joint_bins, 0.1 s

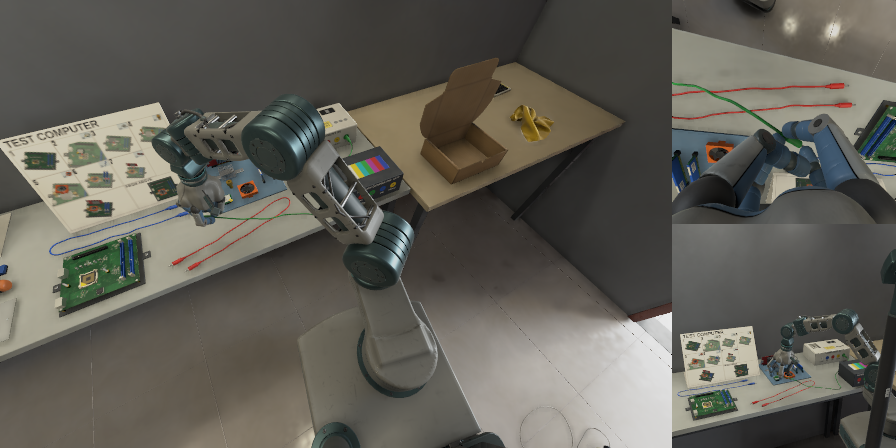R joints 2 -50 34 83 -4 56 -16, 535 359 120, 5 12 -99, 38 92 13, 0, tips 0 28 121, 10 0 155, 0 45 158, -11 0 155. Torso joints 570. Base. Camera 8 143 731, 54 -16 -82, -28 -96 0

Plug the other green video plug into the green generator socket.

130 127 126 130 128 126 129 1 128 128 128 128 128 128 128 128 128 128 128 128 128 128 128 128
